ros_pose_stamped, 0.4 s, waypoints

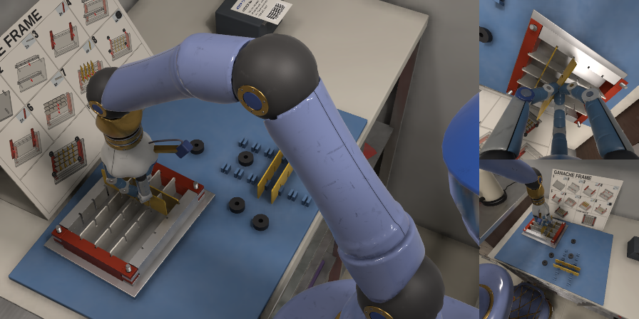R 533 -66 905, 0 -6 -100, 4 100 -6, 0, tips 0 -9 146, 6 4 146, -6 4 146. Base. Camera 6 505 1912, 31 -55 -78, -88 -48 -2
pose: {position: {x: 0.5325, y: -0.0660, z: 0.9049}, orientation: {x: 0.022, y: 0.999, z: -0.029, w: 0.000}}
gripper: {position: 0.0000}
thumb: {thumb_x: 0.0000, thumb_y: -0.0088, thumb_z: 0.1463}
index: {index_x: 0.0058, index_y: 0.0044, index_z: 0.1458}
middle: {middle_x: -0.0058, middle_y: 0.0043, middle_z: 0.1460}
base: {forward: 0.0000, left: 0.0000, turn_left: 0.000}

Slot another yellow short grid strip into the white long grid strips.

pose: {position: {x: 0.5327, y: -0.0658, z: 0.8954}, orientation: {x: 0.025, y: 0.999, z: -0.026, w: 0.000}}
thumb: {thumb_x: 0.0000, thumb_y: 0.0018, thumb_z: 0.1409}
index: {index_x: -0.0067, index_y: -0.0036, index_z: 0.1378}
middle: {middle_x: 0.0061, middle_y: -0.0037, middle_z: 0.1381}
base: {forward: 0.0000, left: 0.0001, turn_left: 0.001}
